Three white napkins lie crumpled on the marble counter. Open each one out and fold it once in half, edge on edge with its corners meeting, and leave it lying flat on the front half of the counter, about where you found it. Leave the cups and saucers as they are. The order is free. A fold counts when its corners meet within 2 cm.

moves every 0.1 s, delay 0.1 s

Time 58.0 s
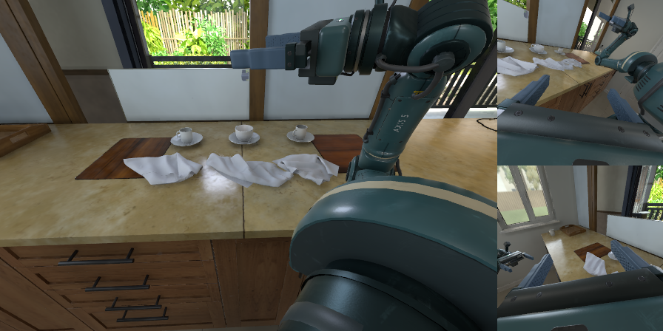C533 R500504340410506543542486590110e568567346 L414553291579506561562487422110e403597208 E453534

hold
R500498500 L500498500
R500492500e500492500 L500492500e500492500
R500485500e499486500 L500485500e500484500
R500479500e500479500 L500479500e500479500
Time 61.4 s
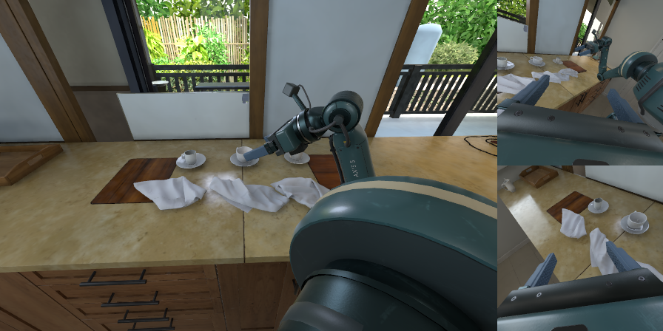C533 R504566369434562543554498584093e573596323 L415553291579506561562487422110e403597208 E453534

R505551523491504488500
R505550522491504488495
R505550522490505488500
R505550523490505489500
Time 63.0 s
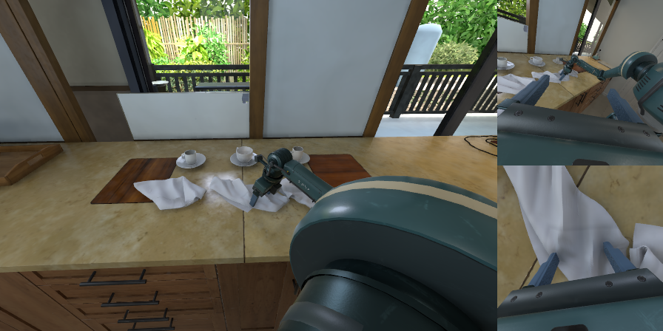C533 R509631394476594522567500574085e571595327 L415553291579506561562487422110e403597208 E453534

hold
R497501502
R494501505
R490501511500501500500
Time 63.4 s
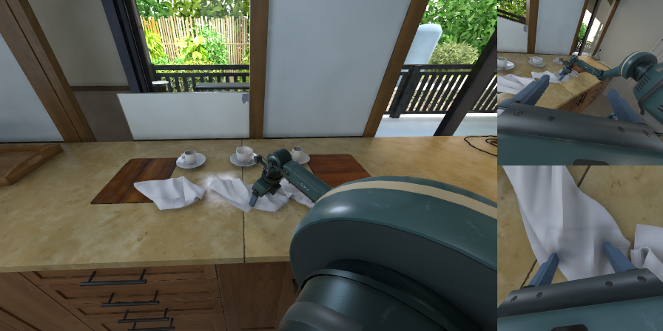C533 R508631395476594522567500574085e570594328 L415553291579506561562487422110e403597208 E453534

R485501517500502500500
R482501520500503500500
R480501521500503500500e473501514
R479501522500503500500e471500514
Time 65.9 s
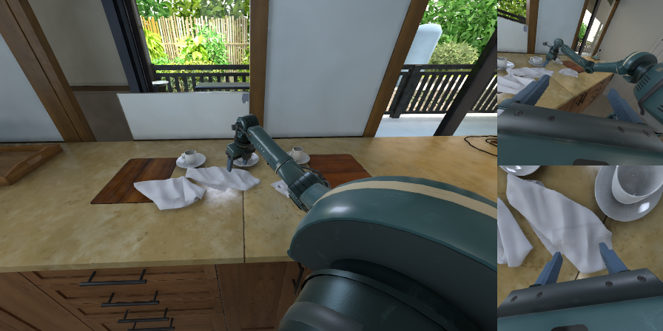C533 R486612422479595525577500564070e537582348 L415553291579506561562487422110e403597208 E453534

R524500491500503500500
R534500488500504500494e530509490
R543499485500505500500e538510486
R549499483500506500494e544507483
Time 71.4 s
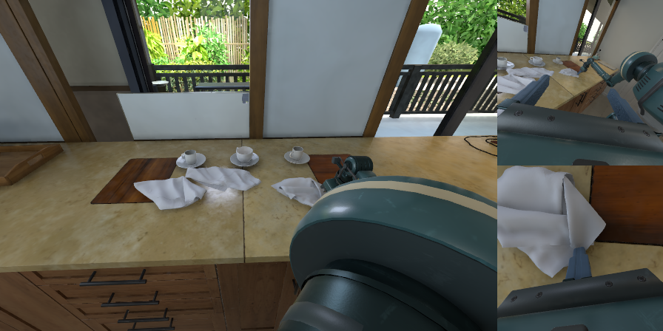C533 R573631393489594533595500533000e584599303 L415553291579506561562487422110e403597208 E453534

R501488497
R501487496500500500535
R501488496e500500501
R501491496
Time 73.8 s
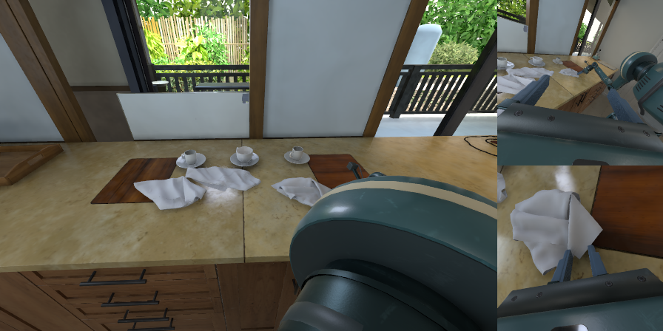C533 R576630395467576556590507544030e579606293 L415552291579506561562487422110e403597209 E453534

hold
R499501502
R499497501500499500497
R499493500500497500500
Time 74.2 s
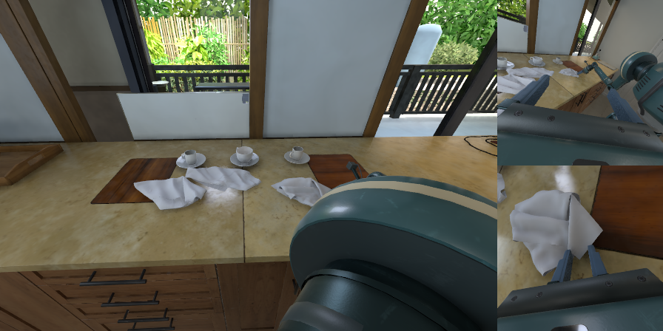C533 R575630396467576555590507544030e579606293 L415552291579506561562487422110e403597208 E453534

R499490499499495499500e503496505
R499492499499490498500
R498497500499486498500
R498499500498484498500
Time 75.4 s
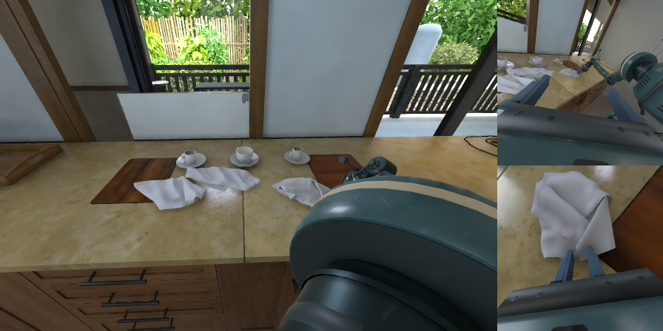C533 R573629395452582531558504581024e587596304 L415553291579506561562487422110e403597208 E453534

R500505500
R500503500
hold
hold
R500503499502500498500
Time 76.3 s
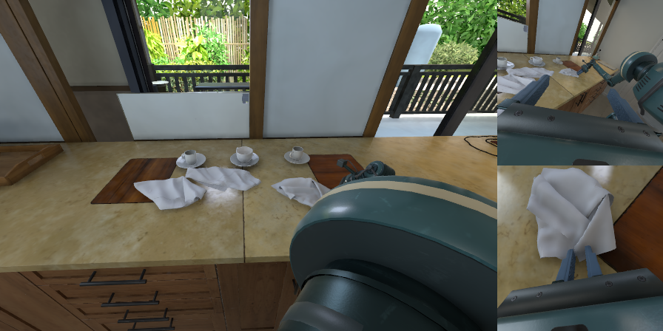C533 R573631395455582536558497581016e585599302 L415553291579506561562487422110e403597208 E453534

R499502497499500500497
R499502498
R498502498499501500497
R498502497
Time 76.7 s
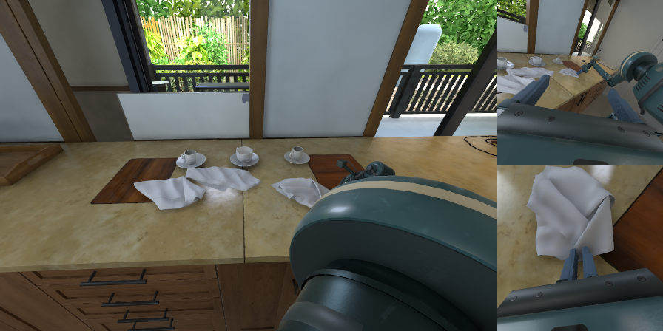C533 R572631394455582536558497581007e585599301 L415553291579506561562487422110e403597208 E453534

R499502497500500500497
hold
R499502500499500500505
R499502500499500500495
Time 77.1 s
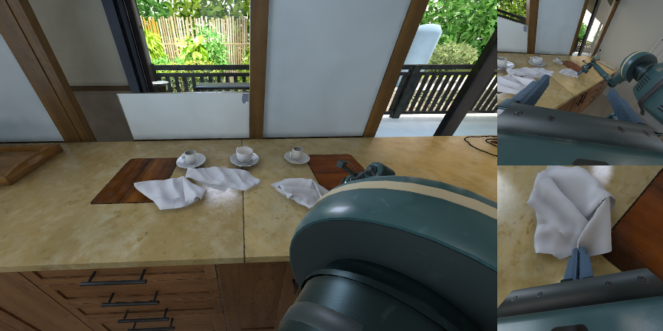C533 R572631393455582536559497581003e585599300 L415553291579506561562487422110e403597208 E453534

hold
hold
hold
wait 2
R499497499 L501501501500499500483
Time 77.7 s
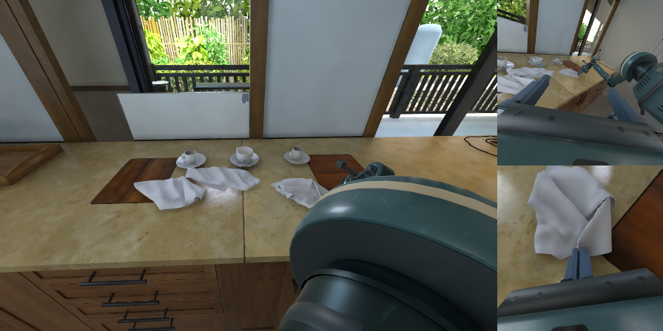C533 R572631393455582536558497581002e585599300 L415553291579506561562487422110e403597208 E453534

R497491499499501500500 L503503503500499500466
R495483499499502500500 L505504504501498500500
R493476498499502500500 L506506506501497500460
R490467498499503499500 L508508508501496501466
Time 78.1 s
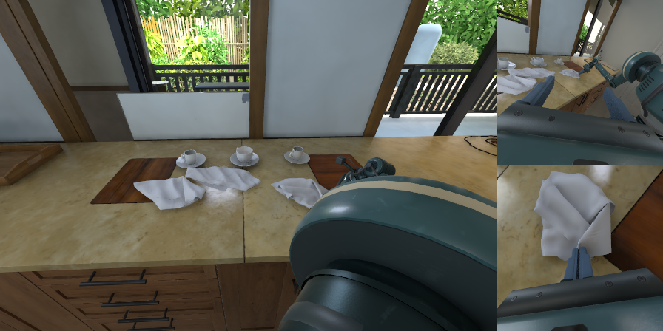C533 R570625393456582535560498580002e586598300 L416554292577506563564488424088e404598208 E453534

R488461498499504499500 L511509509501495501460
R487455497498504499500e504491512 L513511511502494501467
R485450497498504499500e504489516 L514512512502494501465
R484448497498504499500e506484519 L513513512502493501500
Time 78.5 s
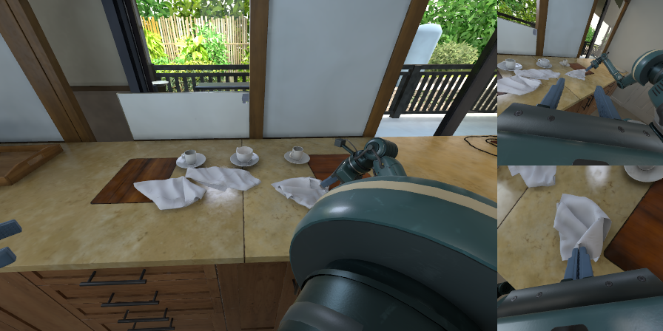C533 R564604391460584536565498576002e589594305 L422559297571506570570491429048e409603207 E453534

R484449496498504499500e513475517 L513513512502493500500
R483449496499504500500e517468515 L514512512502494500500
R480450496e513468517 L513511512502494501500
R477451496500501501500e510469518 L512511511501494501500
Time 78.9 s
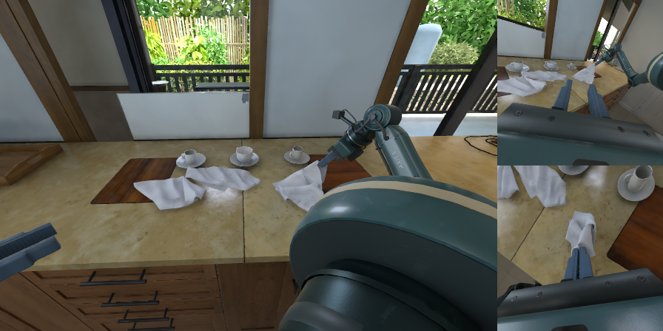C533 R557584390462585537569499572002e593585310 L427564302565504576576493436031e414607206 E453534

R475453495501500502500e507470518 L512511511501494501500
R473454494502499503500e501476519 L512511510502494501500
R471454493503498504500 L511511510502495500500
R469454493503497504500 L511510510501495500500
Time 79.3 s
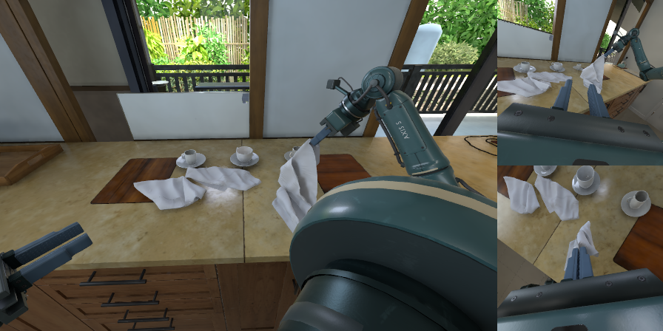C533 R544561386458582539568500573002e595570321 L433569307557503582582496443031e422612205 E453534

R468455493503497504500 L510510510501495501500
R468455493504497504500 L510510510501495501500
R469455493504497504500 L511510510502495500500
R468455493504497505500 L511510509501495500500
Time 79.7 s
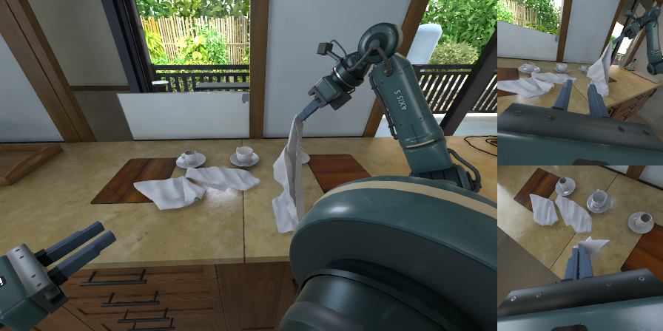C533 R530541383452578541565500576002e591558331 L438574312550501586586498450031e428615205 E453534

R467456493504497505500 L510509509501495501500
R465458492504497504500 L509508508501495501500
R463461492504498504500 L507507506501496500500
R461464491503499505500 L506506505501497500500
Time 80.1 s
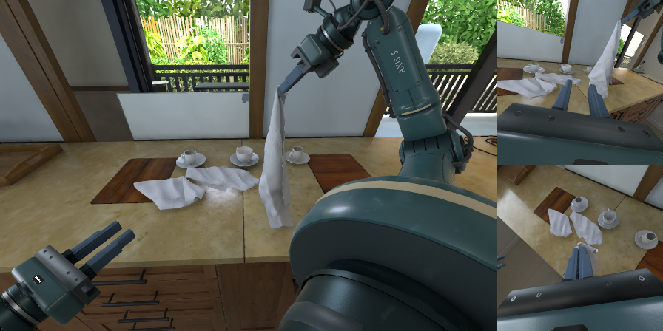C533 R514522379446572543562500579002e586543339 L442577315544501590590499456031e433617204 E453534

R458467490503499505500 L504505504
R456471490504499504500 L502503503500499500500
R454474490504499504500 L501501502500499500500
R452476489504499505500 L501501500
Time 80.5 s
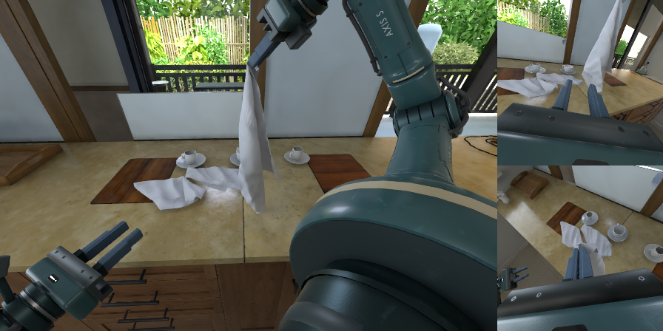C533 R495509374441566546561500580002e578528342 L443579317542500591591500458031e435618205 E453534

R451477489503499505500e476471507
R455479490503500504500 L500500500
R460481491503500504500
R468484492503500504500
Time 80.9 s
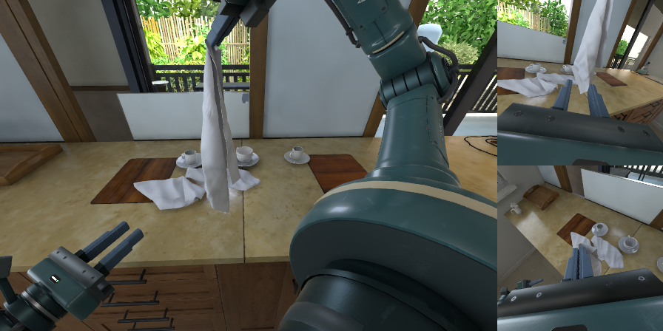C533 R475499369436560548560500580002e568515344 L443579317542500591591500458031e436618204 E453534

R475488494
R482491496501500502500
R488494498
R495497499
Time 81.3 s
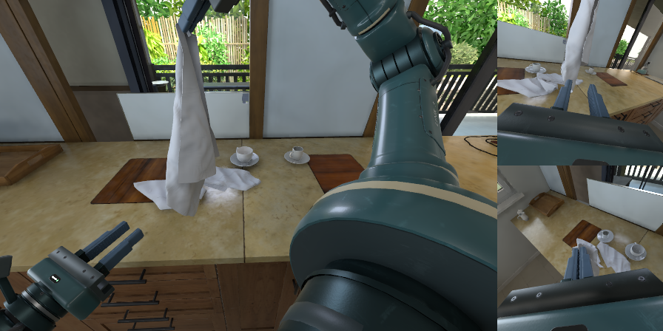C533 R466495367435558549560500580002e562510344 L443579317542500591591500458031e436618204 E453534

hold
hold
hold
R500500500
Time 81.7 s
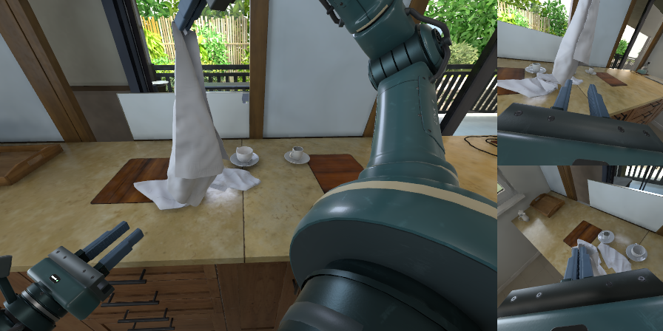C533 R466495367435558549560500580002e562509344 L443579317542500591591500458031e436618204 E453534

hold
hold
hold
hold
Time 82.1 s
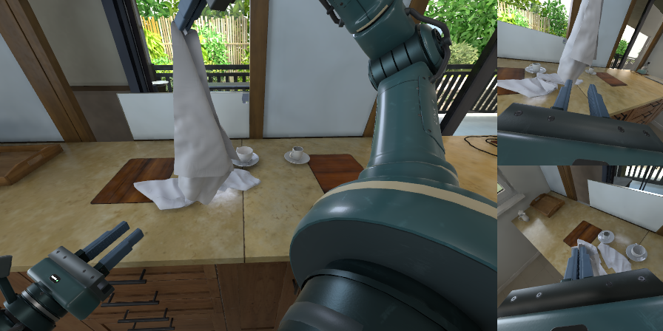C533 R466495367435558549560500580002e562509344 L443579317542500591591500458031e436618204 E453534

hold
hold
hold
hold
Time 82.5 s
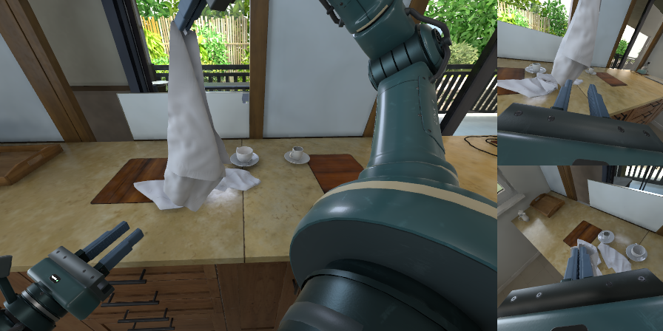C533 R466495367435558549560500580002e562509344 L443579317542500591591500458031e436618204 E453534

hold
hold
hold
hold
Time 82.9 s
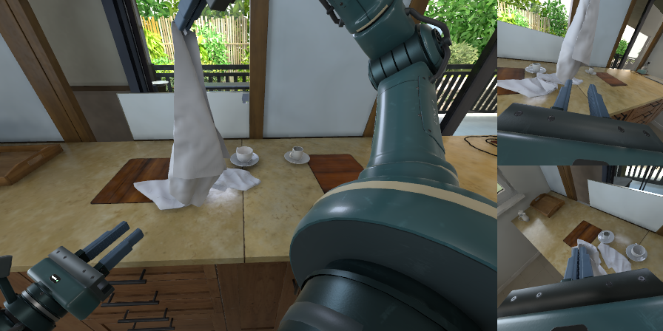C533 R466495367435558549560500580002e562509344 L443579317542500591591500458031e436618204 E453534

hold
hold
hold
hold
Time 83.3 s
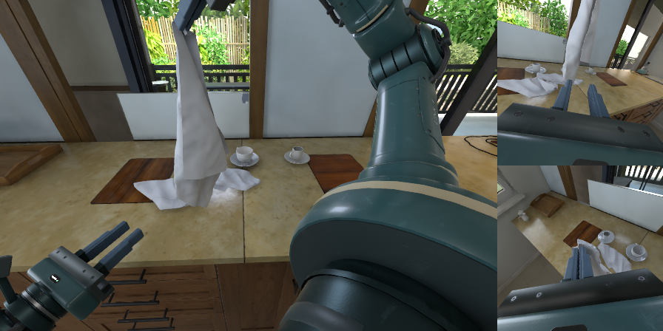C533 R466495367435558549560500580002e562509344 L443579317542500591591500458031e436618204 E453534

hold
hold
hold
hold
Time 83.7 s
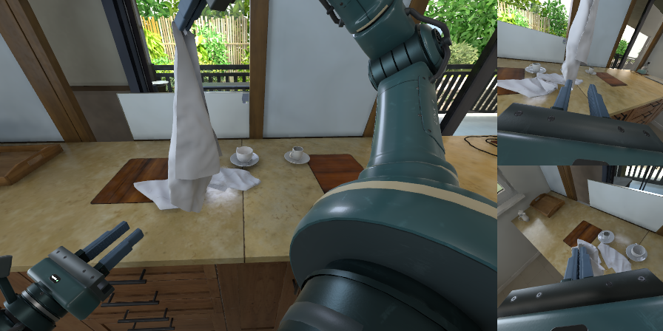C533 R466495367435558549560500580002e562509344 L443579317542500591591500458031e436618204 E453534

hold
hold
hold
hold
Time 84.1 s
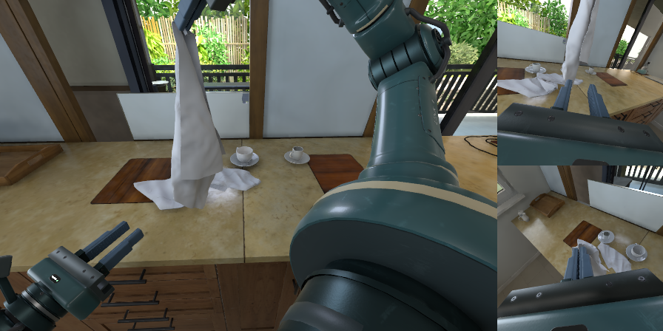C533 R466495367435558549560500580002e562509344 L443579317542500591591500458031e436618204 E453534

hold
hold
hold
hold
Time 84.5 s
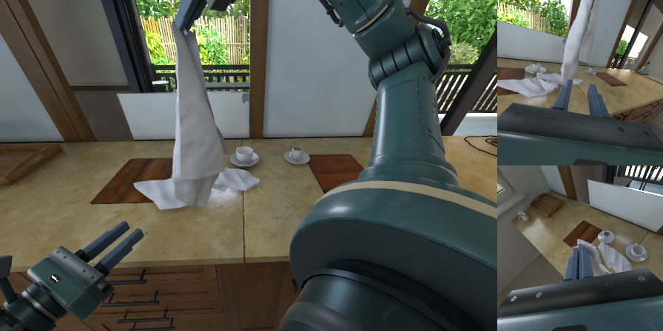C533 R466495367435558549560500580002e562509344 L443579317542500591591500458031e436618204 E453534

hold
hold
hold
hold
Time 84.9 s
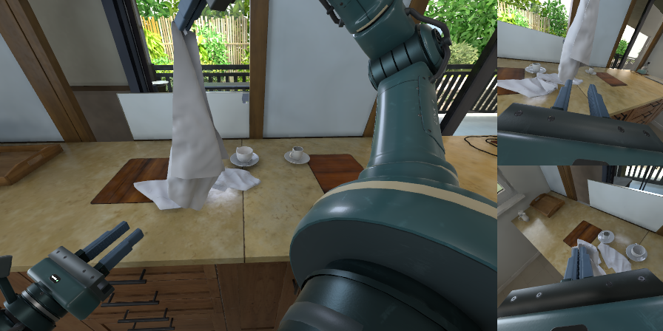C533 R466495367435558549560500580002e562509344 L443579317542500591591500458031e436618204 E453534

hold
hold
hold
hold
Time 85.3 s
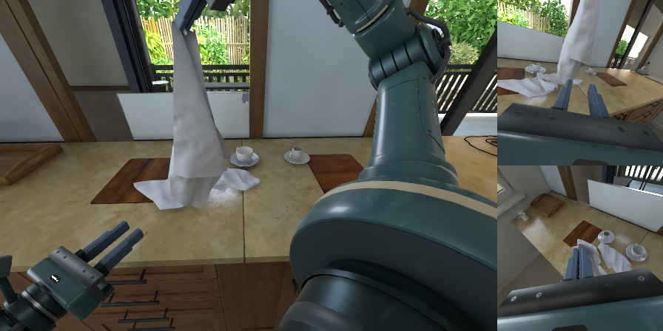C533 R466495367435558549560500580002e562509344 L443579317542500591591500458031e436618204 E453534

hold
hold
hold
hold
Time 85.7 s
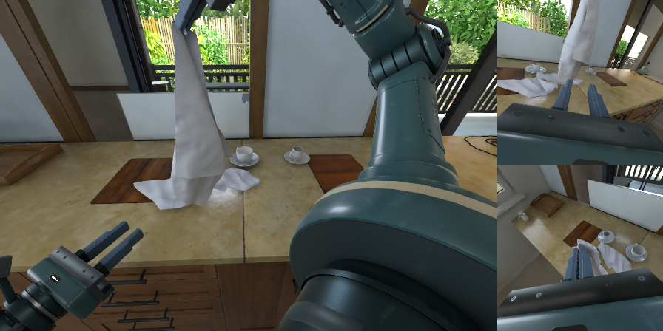C533 R466495367435558549560500580002e562509344 L443579317542500591591500458031e436618204 E453534

hold
hold
hold
hold
